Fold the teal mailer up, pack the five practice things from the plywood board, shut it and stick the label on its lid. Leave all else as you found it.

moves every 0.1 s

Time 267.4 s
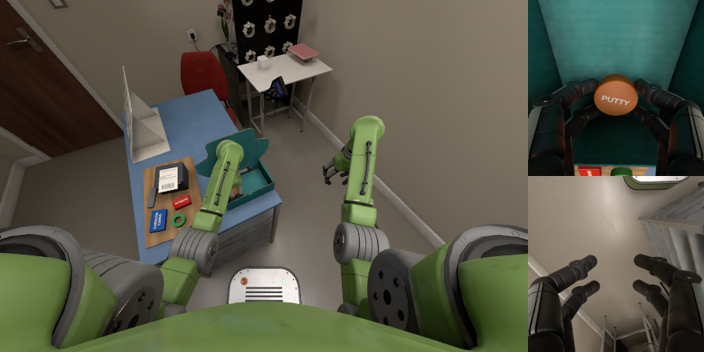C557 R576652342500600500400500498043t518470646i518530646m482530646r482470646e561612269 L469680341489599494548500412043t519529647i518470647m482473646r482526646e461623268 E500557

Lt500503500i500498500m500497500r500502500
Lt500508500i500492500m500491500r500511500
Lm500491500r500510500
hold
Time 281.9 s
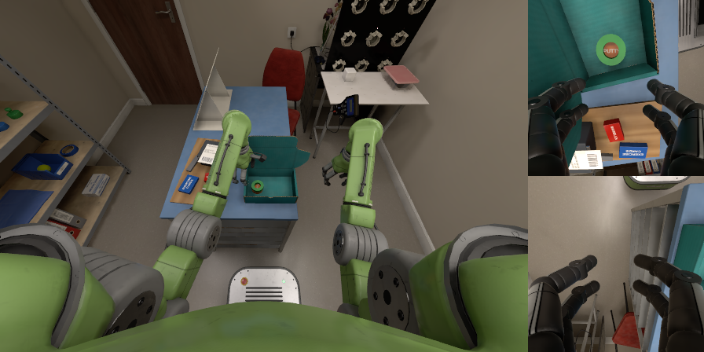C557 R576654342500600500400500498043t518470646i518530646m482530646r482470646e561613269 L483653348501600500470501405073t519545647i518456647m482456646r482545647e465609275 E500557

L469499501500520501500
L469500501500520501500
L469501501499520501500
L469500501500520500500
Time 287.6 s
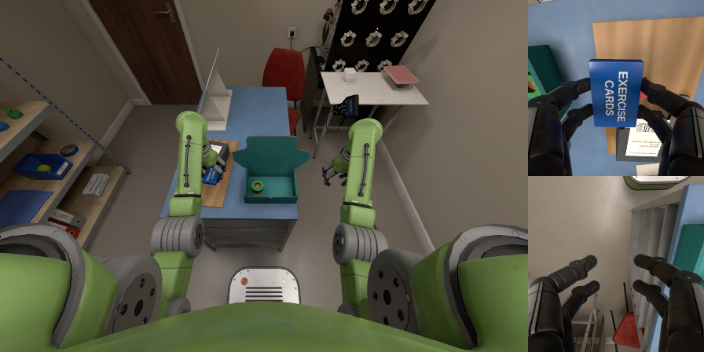C557 R576654342500600500400500498043t518470646i518530646m482530646r482470646e561613269 L454655348499600501401499517052t519534646i518465646m482466646r482534646e455612273 E500557

L554502495499496499500
L554500497500496499500e516499502
L554500498500496499500
L554500499500496499500
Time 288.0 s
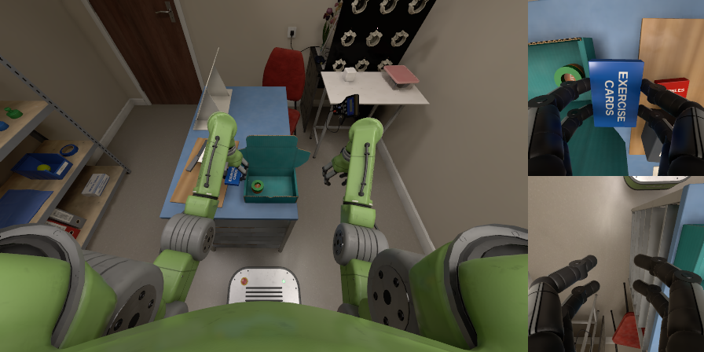C557 R576654342500600500400500498043t518470646i518530646m482530646r482470646e561613269 L476654348499600500401499511052t519534646i518465646m482466646r482534646e462610273 E500557

L553499499500496499500
L553500499500496499500
L553499500500496499500
L554500500500496499500
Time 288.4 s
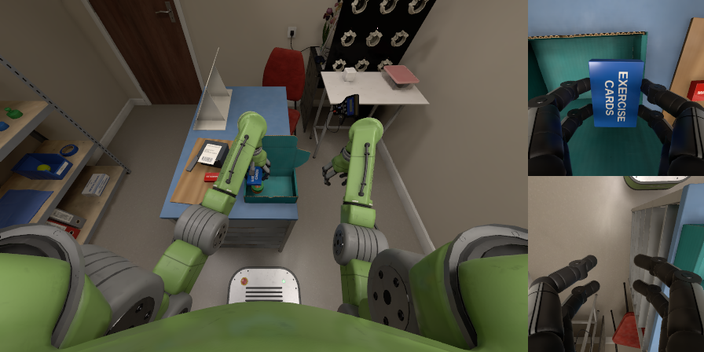C557 R576654342500600500400500498043t518470646i518530646m482530646r482470646e561613269 L498655348499600499400499505052t519534646i518465646m482466646r482534646e469607277 E500557

L553500499501496499500
L553499499501496499500
L550499499501496499500
L532499499
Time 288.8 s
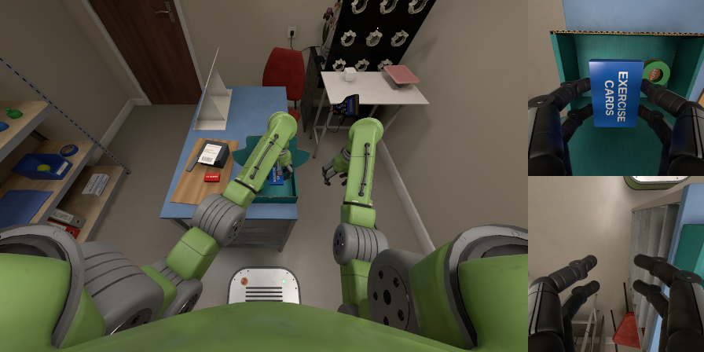C557 R576654342500600500400500498043t518470646i518530646m482530646r482470646e560613269 L519655348499600500400499500052t519534646i518465646m482466646r482534646e479604282 E500557

L512499499
L499499499500500499500
L497499499
hold
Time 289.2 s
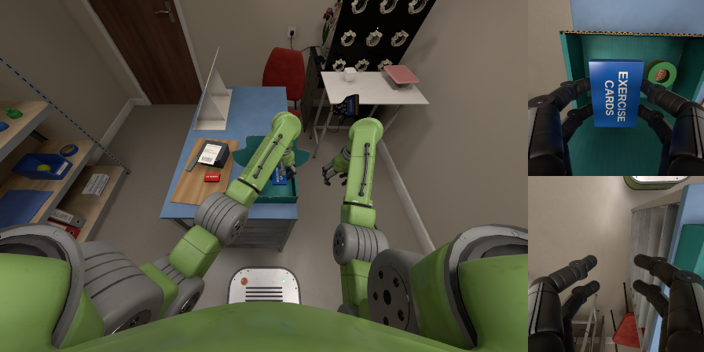C557 R576654342500600500400500498043t518470646i518530646m482530646r482470646e561613269 L520655348500600500400500500052t519534646i518465646m482466646r482534646e481603283 E500557

hold
hold
hold
L499499500
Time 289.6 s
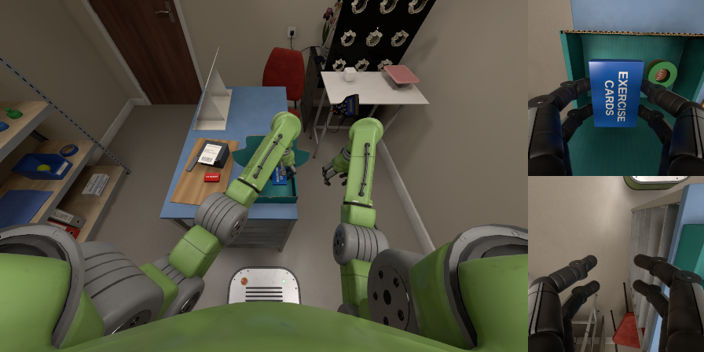C557 R576654342500600500400500498043t518470646i518530646m482530646r482470646e560613269 L520655348500600500400500500052t519534646i518465646m482466646r482534646e480603283 E500557

hold
hold
hold
L499515499
L499531499
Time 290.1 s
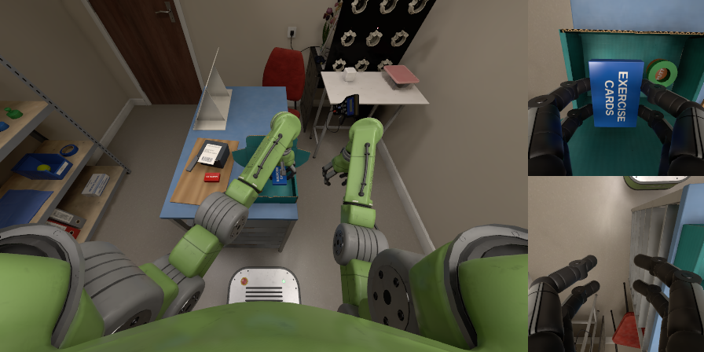C557 R576654342500600500400500498043t518470646i518530646m482530646r482470646e561613269 L520657349500600500400500499052t519534646i518465646m482466646r482534646e481604283 E500557

L498541498
L499538499
L499536499
L499531499
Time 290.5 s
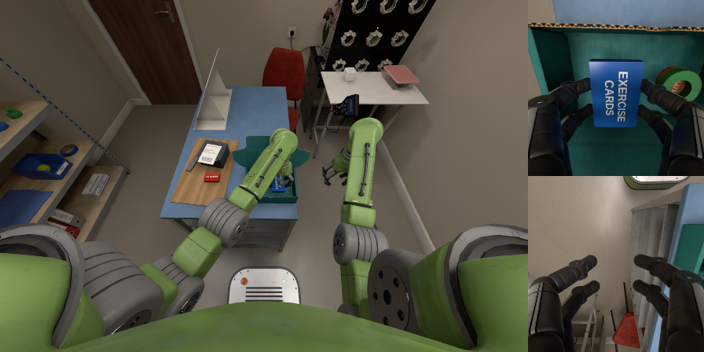C557 R576654342500600500400500498043t518470646i518530646m482530646r482470646e561613269 L520673349500600499400500500052t519534646i518465646m482466646r482534646e480612282 E500557

L499526499
L499520499t500487498i500519496m500519496r500483497
Re500499501 L499511499t500496499i500507499m500507499r500494499e500510500
L499504499t500501500i500499500m500499500r500501500
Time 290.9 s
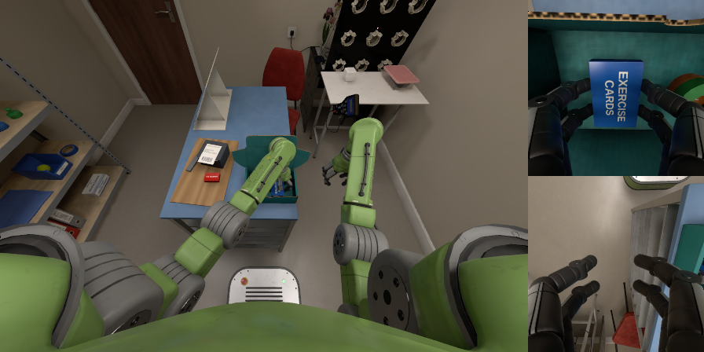C557 R576654342500600500400500498043t518470646i518530646m482530646r482470646e560612269 L520682349500600500400500500053t519534646i518465646m482466646r482535646e480615282 E500557

Lt500501500r500501500
Lt500501500i500498500m500498500r500501500
Lt500502500i500498500m500498500r500502500
Lt500506500i500494500m500494500r500505500
Lt500508500i500490500m500492500r500510500
